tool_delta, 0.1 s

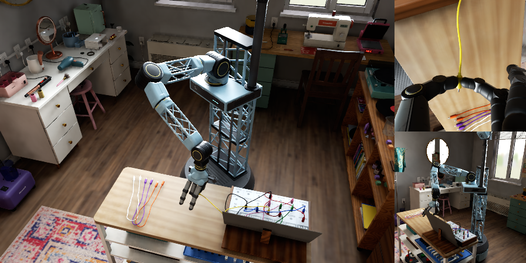R 0 1314 1083, -7 99 -11, -56 -13 -82, 4, tips 0 -16 158, 30 106 170, 0 11 160, -30 107 170. Base. Camera 1410, 0 63 77, 100 0 0

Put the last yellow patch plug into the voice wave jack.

R517486486502498520496t500511493i500500500m500483489r500499500
